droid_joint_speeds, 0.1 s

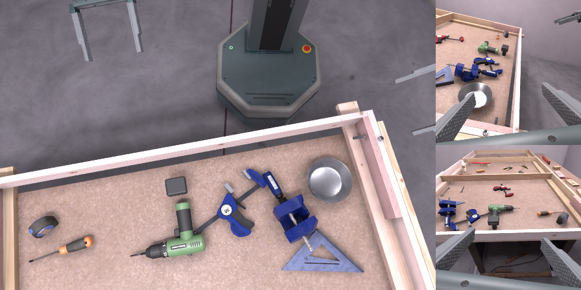R joints -13 56 60 135 -98 84 17, 454 -515 307, 85 18 -50, 12 -98 -14, 128. L joints 37 44 -3 110 -75 89 -13, 568 240 270, 20 -87 -46, -88 -37 31, 128. Torso joints 627. Camera 909 -224 1050, -28 -2 -96, -3 100 -1

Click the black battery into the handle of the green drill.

[0.00, 0.01, -0.01, 0.01, 0.00, 0.00, 0.02, 0.31, 0.02, 0.00, -0.01, 0.00, 0.00, 0.00, 0.02, 0.31, 0.000]
